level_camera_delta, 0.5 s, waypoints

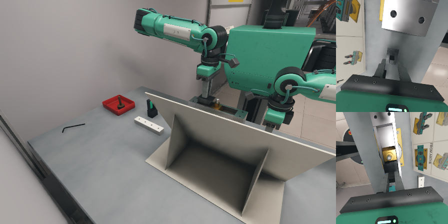R 149 301 589, 0 100 1, -60 1 -80, 16. L 345 399 437, 0 100 0, 60 0 80, 36. Base. Camera 474, -1 55 83, 100 2 0

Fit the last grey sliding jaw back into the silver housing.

R499508499500500500484 L500536500500500500500 B500500500
